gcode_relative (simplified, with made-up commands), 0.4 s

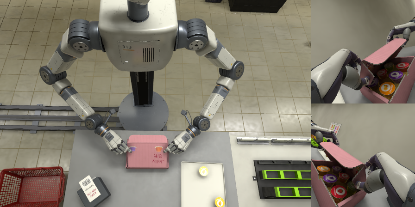R 443 -78 921, 39 59 -71, 61 41 68, 21, tips 15 22 125, 15 72 125, 6 44 74, -10 40 66, -21 39 59. L 452 124 921, 33 -63 -71, -57 46 -68, 16, tips 15 -26 124, 16 -71 125, 6 -43 69, -10 -40 61, -21 -39 55. Base. Camera 635 17 1987, -38 5 -92, 4 100 4

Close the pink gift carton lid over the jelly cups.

T1 G91 G1 X-7.1 Y-5.6 Z-10.4 A0.0 B-2.7 C0.0 S20.2
T1 M100 (thumb) -1.1 0.6 -1.2
T2 G91 G1 X-5.7 Y6.3 Z-10.2 A-0.1 B-2.7 C0.0 S15.6
T2 M100 (thumb) -0.1 3.5 0.7
T2 M100 (index) -0.8 -3.7 1.0
T2 M100 (middle) 0.0 -1.1 -1.6
T2 M100 (ring) 0.1 -1.1 -0.2
T2 M100 (little) -0.5 -0.9 0.5
